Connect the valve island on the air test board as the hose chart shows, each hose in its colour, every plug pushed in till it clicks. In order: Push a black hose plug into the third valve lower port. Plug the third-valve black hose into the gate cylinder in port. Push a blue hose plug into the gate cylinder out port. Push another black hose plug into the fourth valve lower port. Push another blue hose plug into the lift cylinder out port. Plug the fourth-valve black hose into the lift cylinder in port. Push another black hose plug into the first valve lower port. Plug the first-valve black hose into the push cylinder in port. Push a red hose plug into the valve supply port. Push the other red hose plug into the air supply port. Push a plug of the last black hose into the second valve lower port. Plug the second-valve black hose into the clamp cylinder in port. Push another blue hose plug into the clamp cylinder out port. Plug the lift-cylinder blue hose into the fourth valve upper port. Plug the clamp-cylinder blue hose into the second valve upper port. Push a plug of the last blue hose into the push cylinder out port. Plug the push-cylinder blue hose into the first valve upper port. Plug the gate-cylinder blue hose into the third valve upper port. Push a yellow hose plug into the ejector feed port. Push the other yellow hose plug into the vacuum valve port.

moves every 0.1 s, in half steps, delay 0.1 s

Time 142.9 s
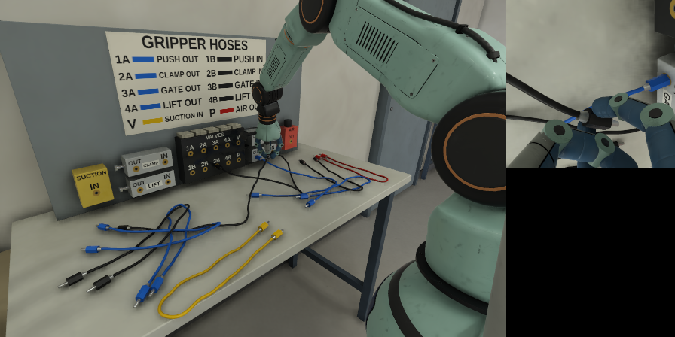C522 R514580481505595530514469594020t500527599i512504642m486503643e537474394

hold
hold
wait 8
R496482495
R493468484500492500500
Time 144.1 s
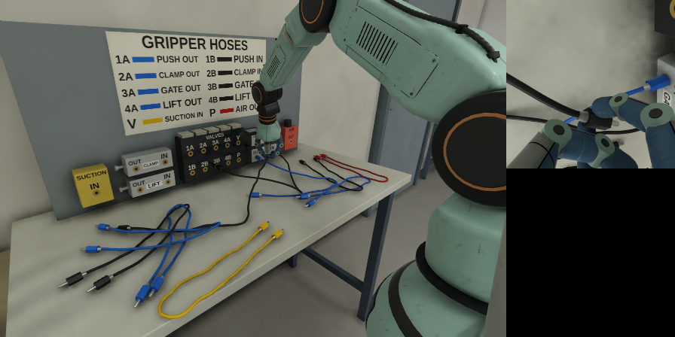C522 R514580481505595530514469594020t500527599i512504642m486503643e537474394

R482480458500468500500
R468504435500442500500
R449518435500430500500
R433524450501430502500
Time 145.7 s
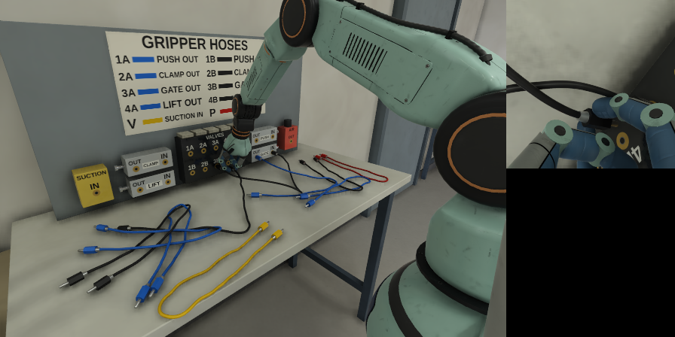C522 R481590473478593528441464573020t500527599i511504642m486503643e527480393

hold
hold
hold
hold
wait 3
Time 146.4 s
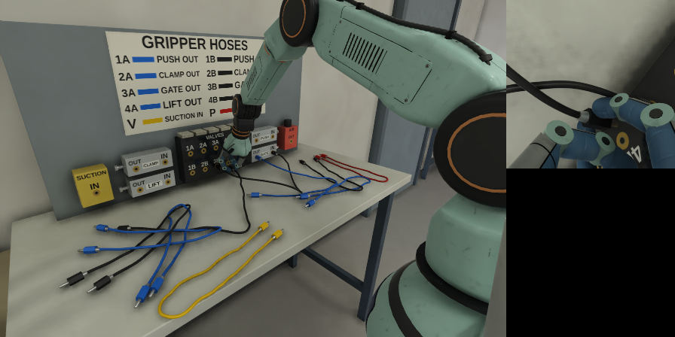C522 R481590473478593528441464573020t500527599i512504642m486503643e527480393

hold
R501494510
R502488520
R501490523
R501494523
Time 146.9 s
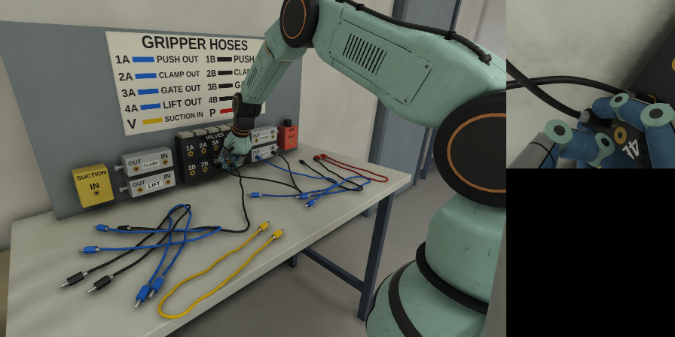C522 R481588475478593528441464573020t500527599i512504642m486503643e528481393

hold
R501498504
hold
hold
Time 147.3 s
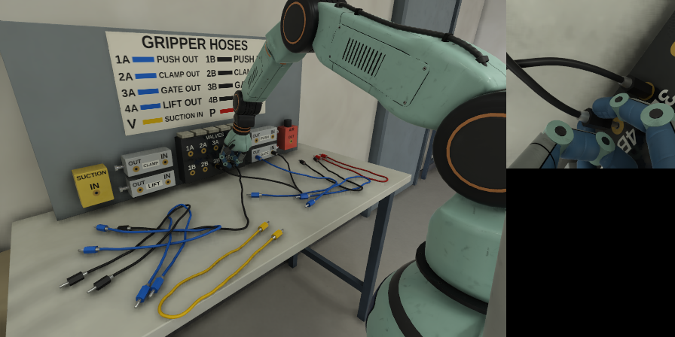C522 R482588478478593528441464573020t500527599i512504642m486503643e528483394

hold
hold
hold
hold
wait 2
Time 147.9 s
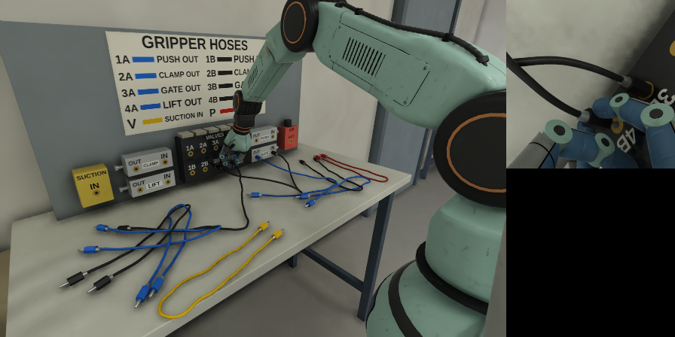C522 R482587478478593528441464573020t500527599i512504642m486503643e528483394

hold
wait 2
R499504503
R498506507
R498506507
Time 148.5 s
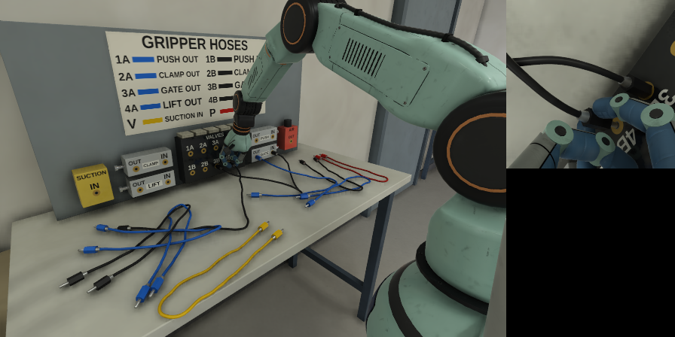C522 R481588478478593528441464573020t500527599i512504642m486503643e528483395

R498504507
R500502506
R499502504
R499504504
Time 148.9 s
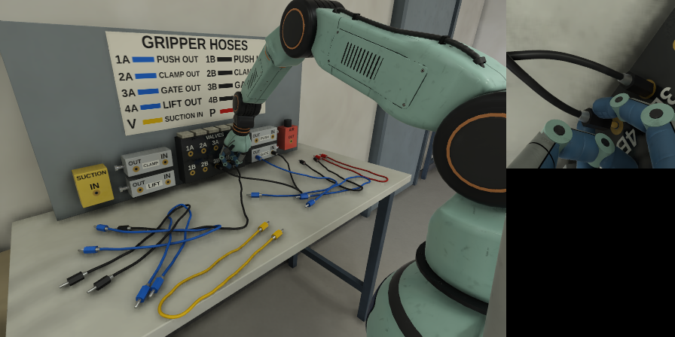C522 R481589480478593528441464573020t500527599i512504642m486503643e528485395

hold
R499502504
R499502504
R499502504
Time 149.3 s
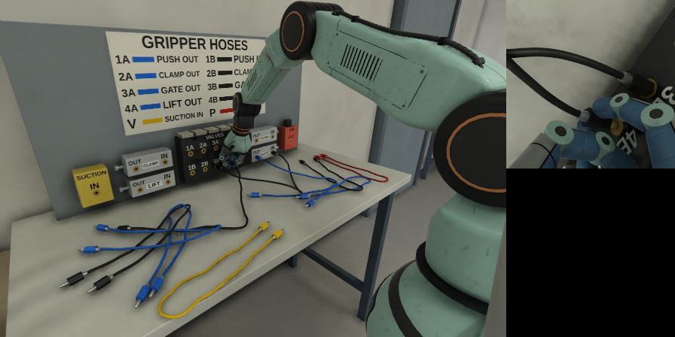C522 R481589480478593528441464573020t500527599i512504642m486503643e528486396

R499502504
R500500500
hold
hold
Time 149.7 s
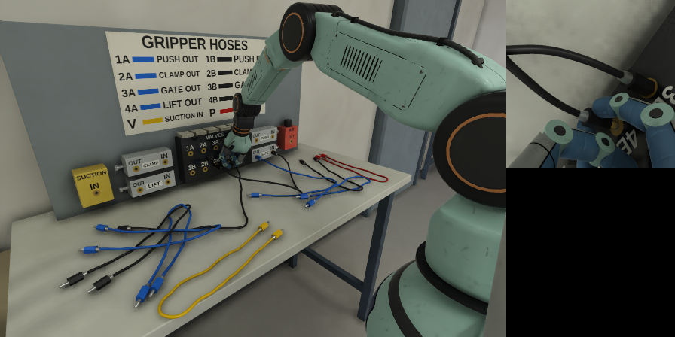C522 R481589480477593528441464573020t500527599i512504642m487503643e528487396

hold
hold
hold
R499500503503498503500
R499500504506498506500
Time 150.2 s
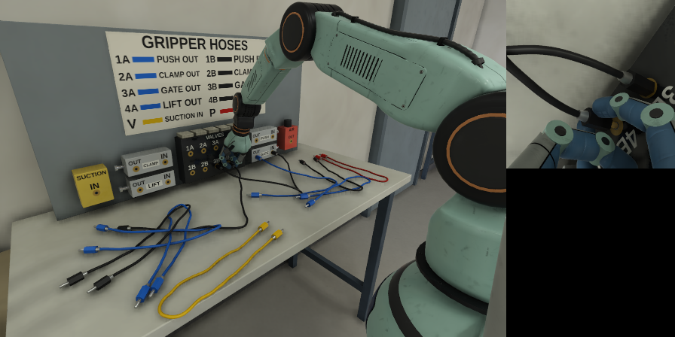C522 R481589481477593528441464572020t500527599i512504642m487503643e528486396

R499500504509500510500
R499502504511500509500
R501500502508500506500
hold
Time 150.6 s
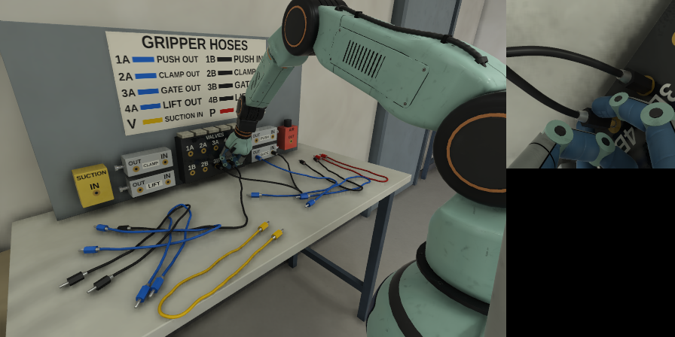C522 R481590481472590534443456569019t500527599i512503642m487502643e529484395

hold
hold
R501498504
hold
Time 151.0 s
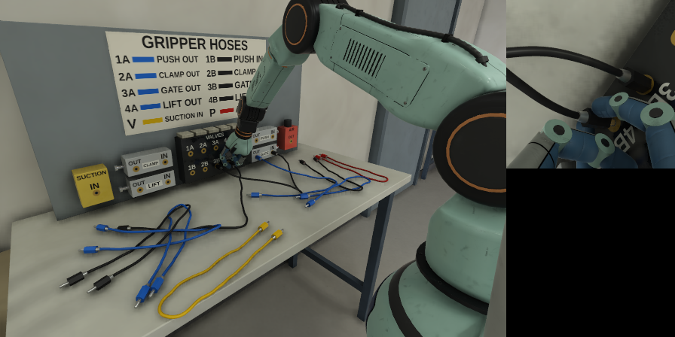C522 R481589481471589535443455569019t500527599i512503642m487502643e529483395

R498498507
R493498511
R492498513
R490496516
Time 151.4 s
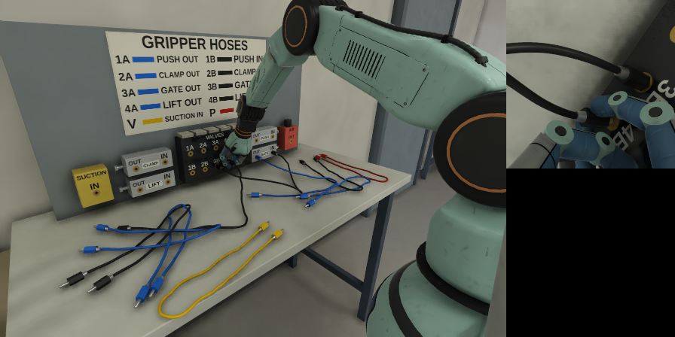C522 R480589482471589535443455569019t500527599i512501641m487500642e529484396

R490496514
R491498511
R493498511
hold
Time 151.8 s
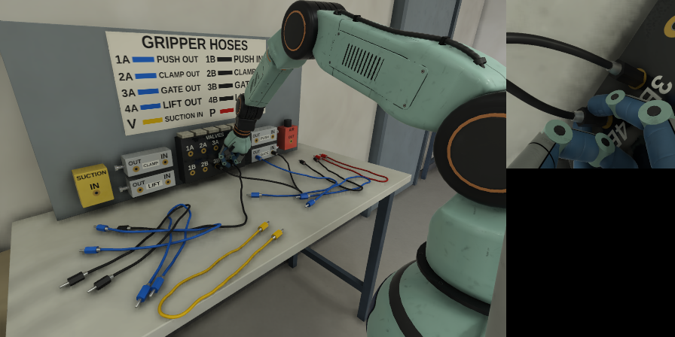C522 R479589484471589535443455569019t500527599i512499640m487498641e529486396

R499498504
R502500499
hold
hold
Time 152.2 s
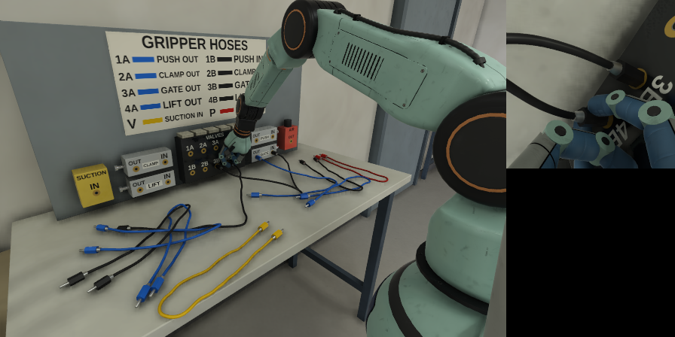C522 R480589483471589535443455569019t500527599i512499641m487499642e529485396

hold
Rt500500499i506504499m494504499
Ri505505499m495505499
Rt500500501i505505499m495506499
Ri505506499m494504499
Rt500501502i507505500m492504501
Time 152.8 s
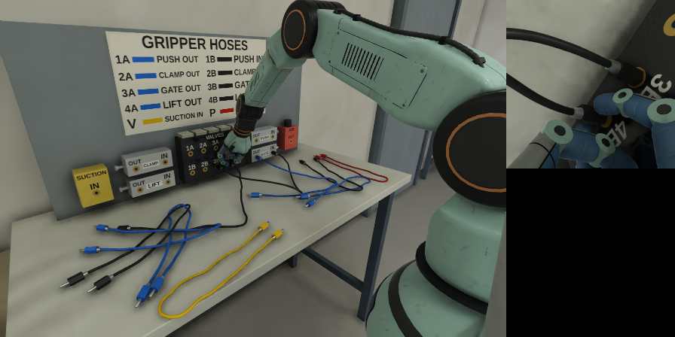C522 R479589484471589535443455569025t500527599i517504640m483504640e529485396

Ri505505504m496505504
Rt500501502i498502503m502503503
Ri493500502m506502502
R500500500i491502501m510503501
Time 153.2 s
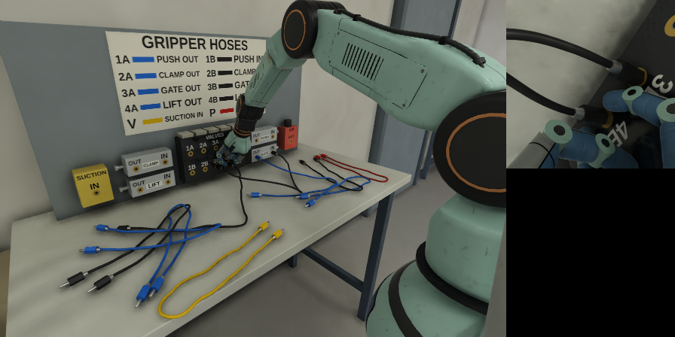C522 R480589484471589535443455569035t500528601i522509642m477508643e529485396

Ri491502501m511504501
Ri499501502m509505501
Ri504501503m502506502
Ri509502504m493506504
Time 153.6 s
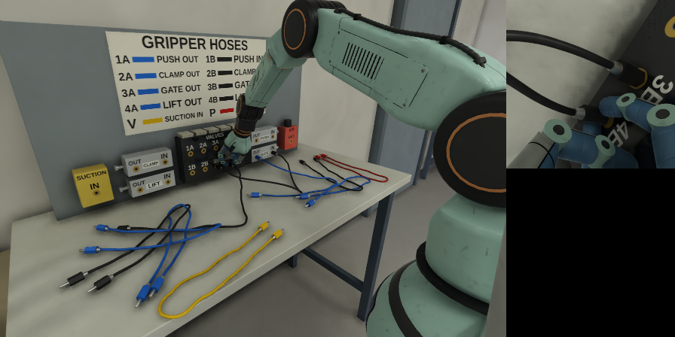C522 R480589483471589535444455569026t500529602i515510644m487510645e529485396

Ri512502504m487506503
R498500501i504501501m487502502
R506498494i500500498m489499499
R513498483i496501497m491500498
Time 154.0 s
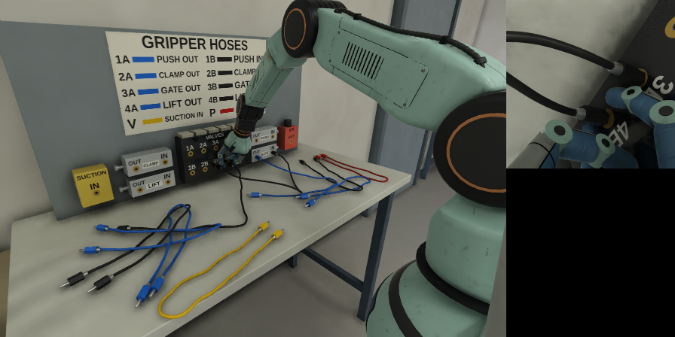C522 R480589483471589535444455569037t500529602i525511648m479511647e529485396

R518498477i496500499m500500499
R518498477m505501500
R512498486500500500500m507501501
hold
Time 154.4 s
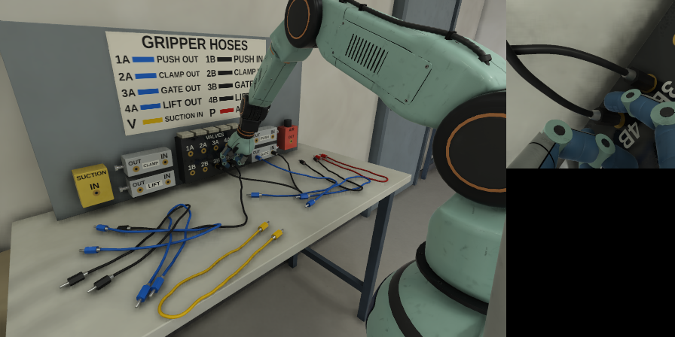C522 R483588479471589535444454569037t500528602i520511646m475511646e530480394

hold
hold
Ri494497501m506497501
Rm506497501
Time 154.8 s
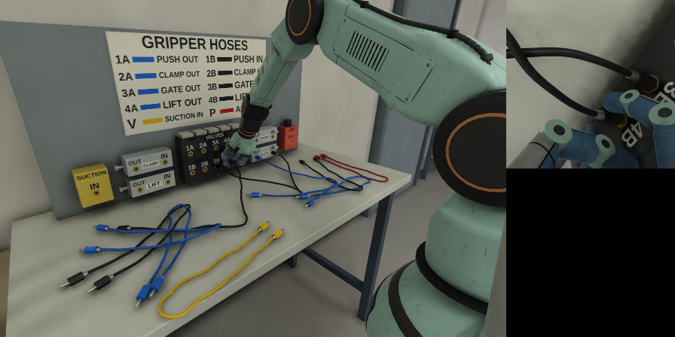C522 R484588478471589535444454569033t500529602i520511646m480511647e530479394

Ri494497501m506497501
Ri493496500m508496500
Ri492495498m509495498
Ri492496498m509495497
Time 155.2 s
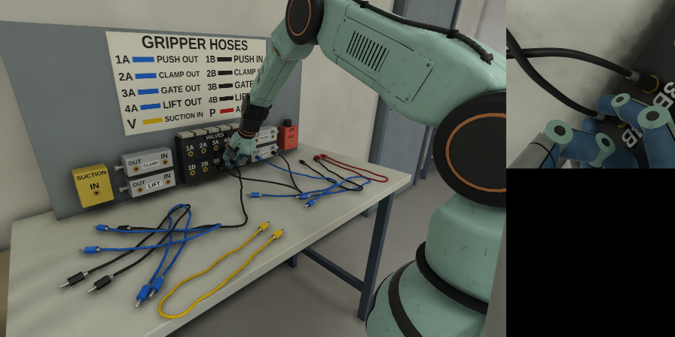C522 R484588478471589535444455569022t500529602i513507648m487507648e530479394

Ri491496498m510494496
Ri490497498m512495495
Ri488497496m513495494
Rt500499498i485496493m515496492
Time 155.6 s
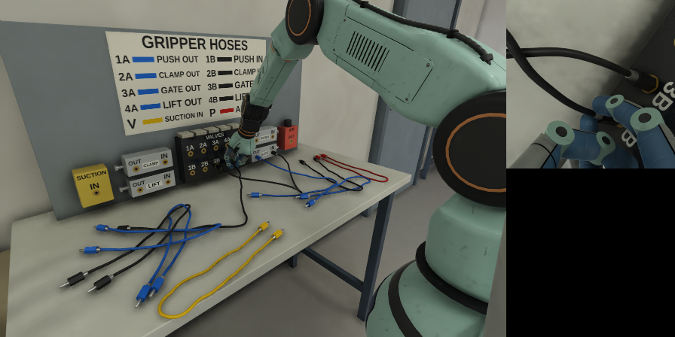C522 R484588478471589535444454569018t500528602i511504649m490504648e530479394

Ri484497492m516497492
Ri483498492m517498492
R500500500
R497498505
R496498508
R494496513
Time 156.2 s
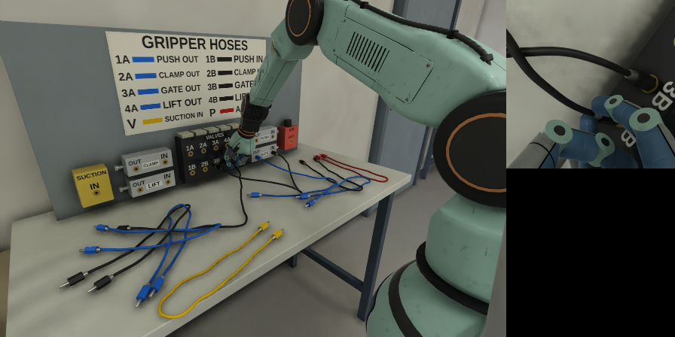C522 R483588479471589535443455569016t500528600i510503648m491503647e530480394

R489494516
R487494517t500501501i493502496m507503497
R485494518t500500499i493505498m506506498
R487494519i494508499m505509499
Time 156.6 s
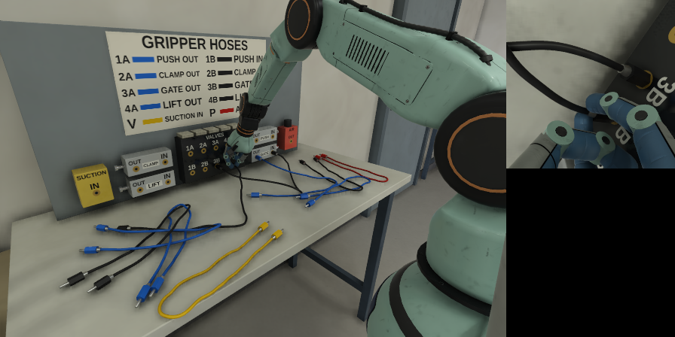C522 R482587480472589534443455569016t500528601i511497646m491497645e530481395

R487496519i494510500m504511500
R489500518i496512501m503513502
R487502517i492509499m507510500
R486500515
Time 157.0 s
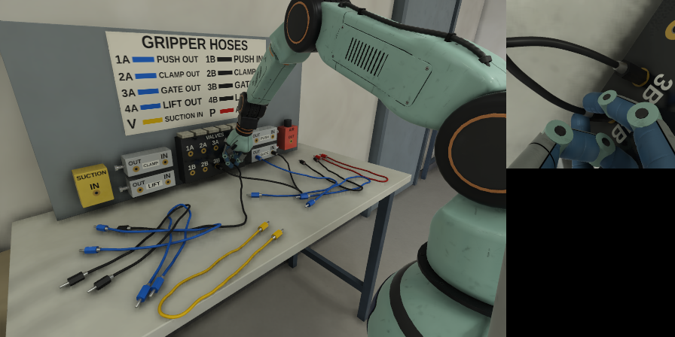C522 R482587482472590534443456569018t500527599i511494644m491494643e530483395

R485498511
R489494510
R491492511
hold
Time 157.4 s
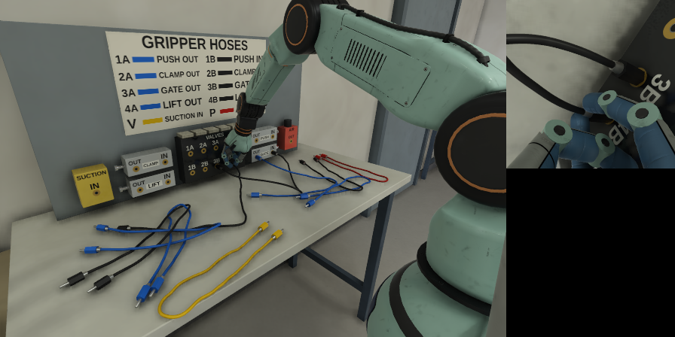C522 R481587482472590534443456569018t500527599i511494644m490494644e529483395

hold
R500496500
R510500491
R512502486i492506498m508508499
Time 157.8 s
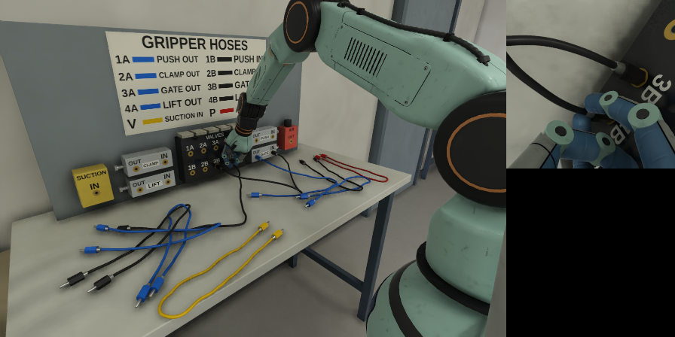C522 R481587481471589535443455569016t500527599i511498645m490497645e529483395

R514502485i491500496m508502497
R510502491t500500501i490496494m509497495
R506500494i491495494m509495494
Rt500501502i490496494m509497495
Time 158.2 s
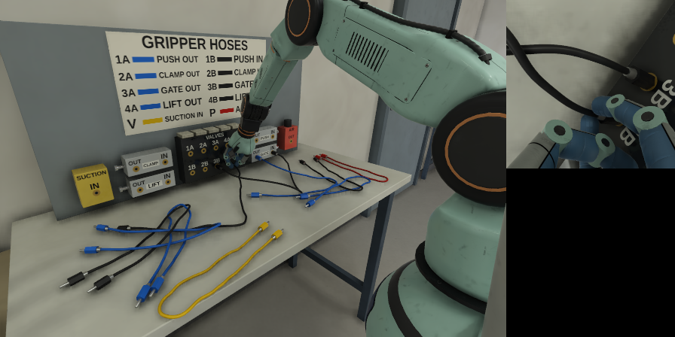C522 R483588479471589535444454569016t500528600i510504646m491504646e530480394

Rt500501502i490496493m509497494
Ri506504500m494503500
Rt500499498i506503499
Ri507503499m493503499
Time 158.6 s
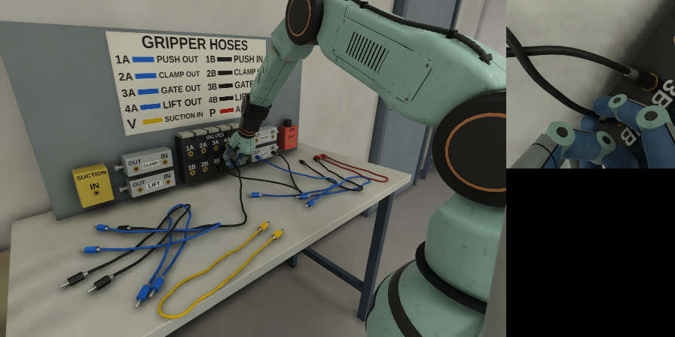C522 R484588479471589535443455569020t500528602i512506646m490505645e530479394

Ri508504500m493504499
Ri505504501m493505501
Rm495504502
Ri500502501
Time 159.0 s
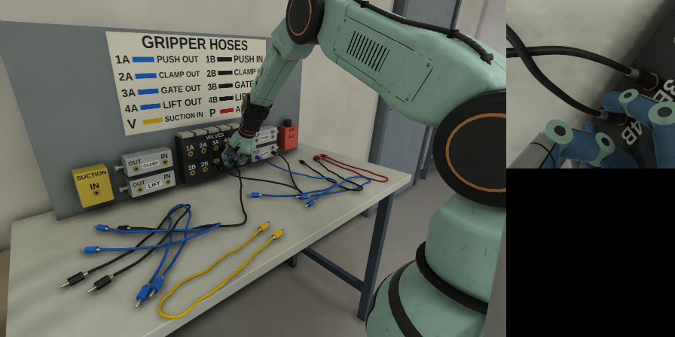C522 R484588479471589535444455569031t500527599i520510646m481510645e531479394

Rt500501501
Rt500501502
Rt500501502
Rt500500502
Rt500500501
hold
R499498496
R497486472500498500500
R492470444497494499500
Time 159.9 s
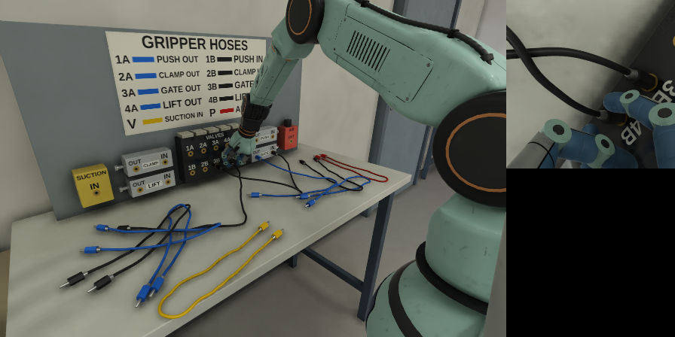C522 R484587478471589535443455569033t500528602i520512646m480511646e530479394

R478464419494488496500
R460468404492482494500
R442478401492476494500
R429488405494470494500
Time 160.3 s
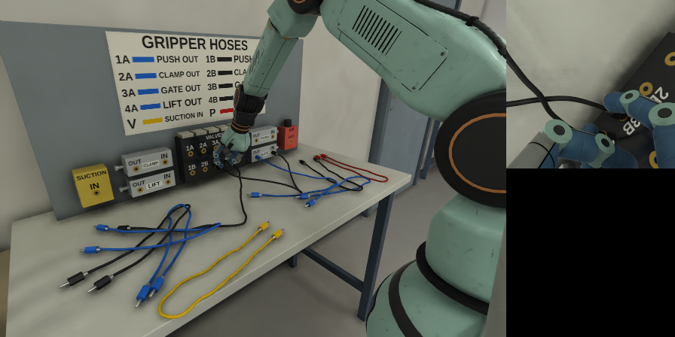C522 R477580459470591529435459564033t500528602i520512646m480511646e529468385

R420496408494468496500
R418498409494468496500
R418500411496468495500
R416500412497468497500
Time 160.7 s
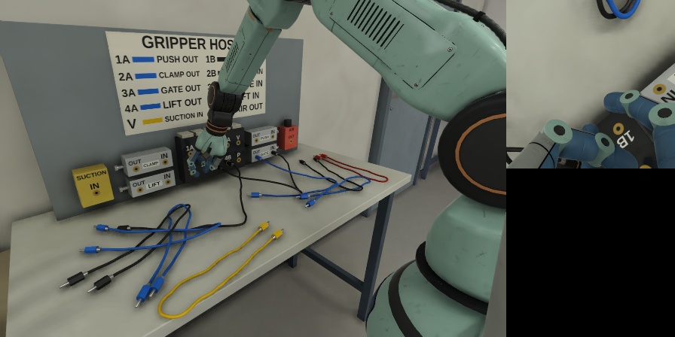C522 R459579439468593518420464548033t500528602i520512646m480511646e522465378

R418500411497468497500
R416500410499468498500
R416500412499468498500
R418500411500470500500
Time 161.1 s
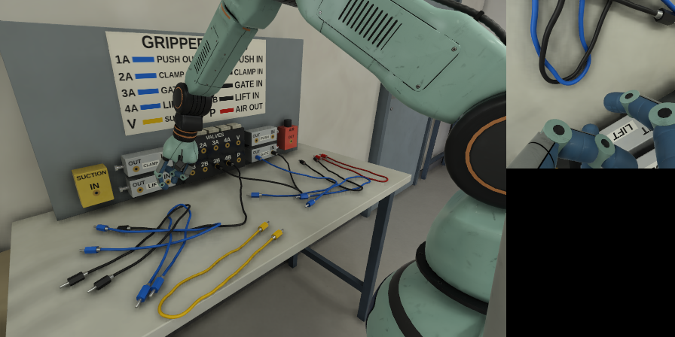C522 R440579419468594510410466528033t500528602i520512646m480511646e513466370

R421500412500472500500
R425502417501474502500
R435504429501482502500
R448504443499490503500
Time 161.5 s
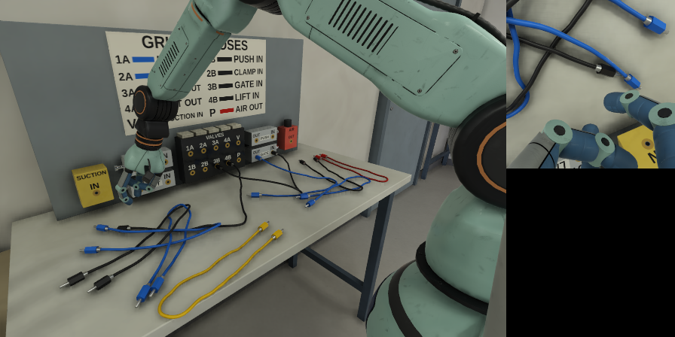C522 R423580401466594504406466509033t500528602i520512646m480511646e505469363

R470502468
R491500490
R500500500500500500500
hold
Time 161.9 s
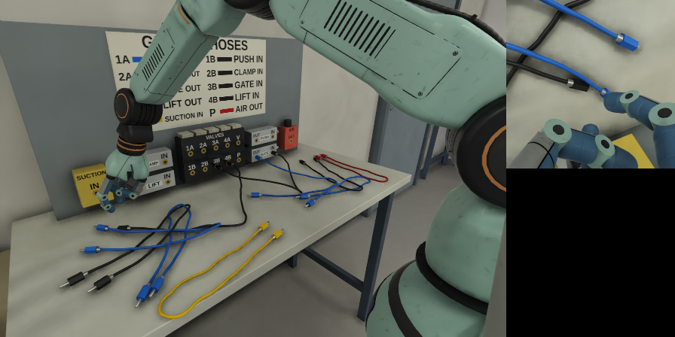C522 R418580395466594502406466506033t500528602i520512646m480511646e501471360

hold
R478502503500504500500
R457504504500510500500
R454506502500526500500
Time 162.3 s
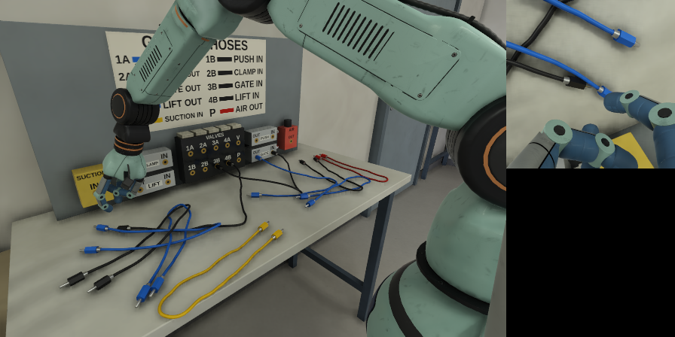C522 R414580396466594503406466508033t500528602i520512646m480511646e500472360

R461506502500536500500
R459504503500530500500
R457504504501518502500
R471504501
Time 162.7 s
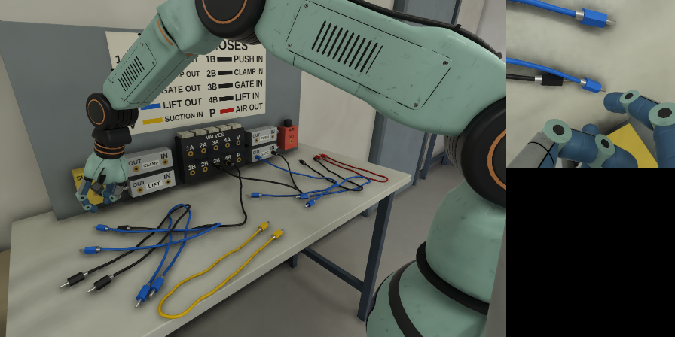C522 R405582397468594510410466528033t500528602i520512646m480511646e495480358

R489502499
hold
hold
R500528506501500496500
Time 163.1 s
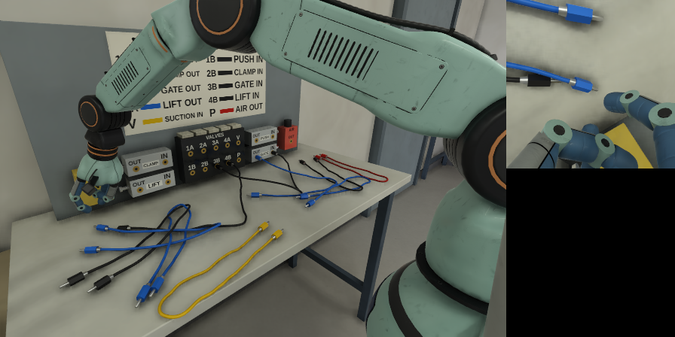C522 R402582397467594510411466529033t500528602i520512646m480511646e493483358

R502556512500498494500
R502566512498498494500
R502558508498498494500
R503548503
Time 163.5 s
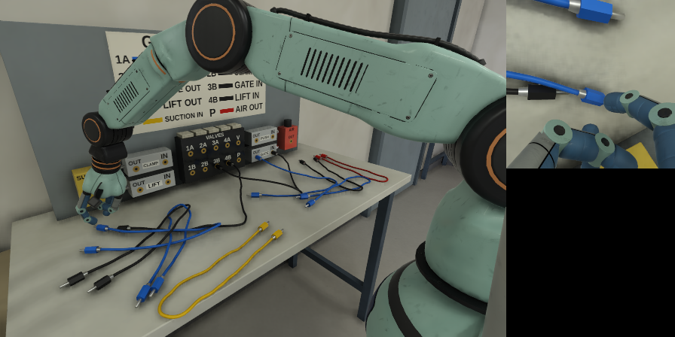C522 R403593399471595509409470529033t500528602i520512646m480511646e490491360

R500534500
R500518500
hold
hold
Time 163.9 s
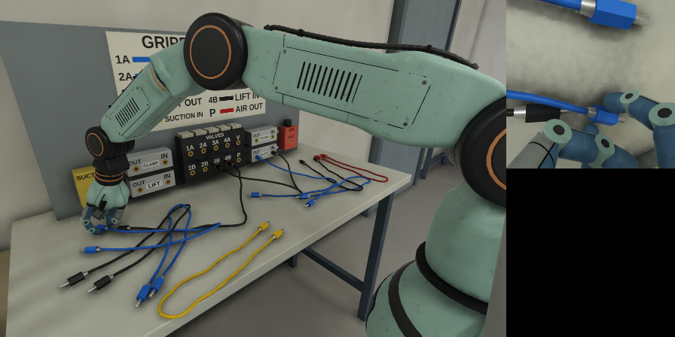C522 R403599399472596509409471528033t500528602i520512646m480511646e489497360

hold
Ri494496501m507497501
Ri487492494m513493494
Ri487492493m513492493
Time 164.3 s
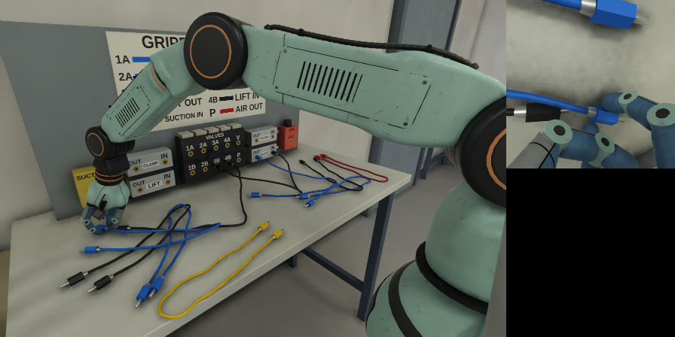C522 R403599399472596509409470528030t500528602i517510647m483510647e489497360

Ri487493493m513492493
Ri486495492m514495492
Ri485498492m515497492
hold
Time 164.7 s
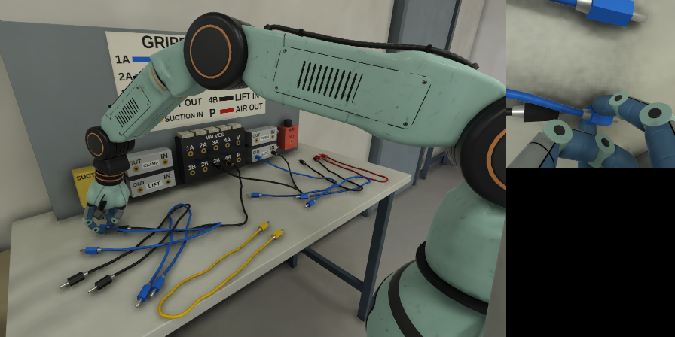C522 R403599399472596509409470528020t500528602i513503644m488503643e489497360

Rt500500498m514499493
Rt500499497
hold
hold
hold
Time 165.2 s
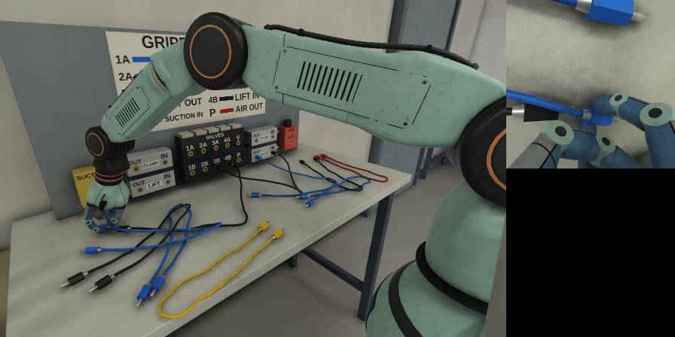C522 R403599399472596509409470528020t500527599i513504643m488503643e489497360

R503478501
R509456503500504500500
R533446506501526502500
R559448512501548502500
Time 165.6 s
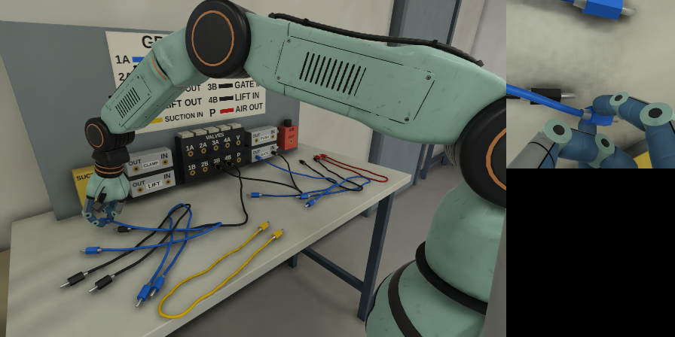C522 R405593400472595510410470532020t500527599i513504643m488503643e490493360

R580456526501562502500
R586470543502566499500
R553482565503552501500
R511494578505532503500
